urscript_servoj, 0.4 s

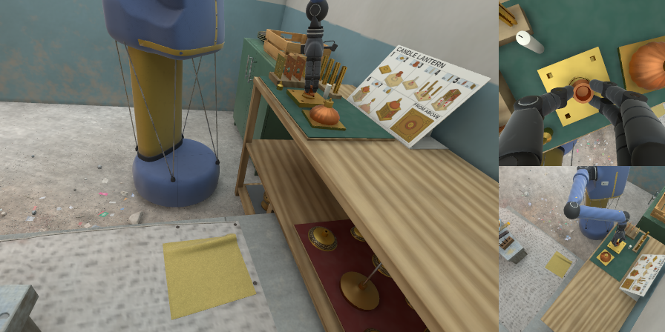R joints 111 23 -111 119 -70 -2 -103, 694 -16 883, 23 1 -97, 29 -96 6, 23, tips 0 -24 176, 15 22 178, -15 22 178. Torso joints 588. Camera 893 -1065 1191, -28 76 -59, 88 45 16
servoj([1.9457, 0.4052, -1.9434, 2.0731, -1.2193, -0.0378, -1.8033])
rq_move(216)
set_thumb([0.000, -0.024, 0.176])
set_index([0.015, 0.022, 0.178])
set_middle([-0.015, 0.022, 0.178])
set_torso([0.588])

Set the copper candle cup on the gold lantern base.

servoj([1.9428, 0.3994, -1.9445, 2.0764, -1.2188, -0.0495, -1.7951])
rq_move(241)
set_thumb([0.000, -0.012, 0.172])
set_index([0.015, 0.012, 0.175])
set_middle([-0.015, 0.012, 0.175])
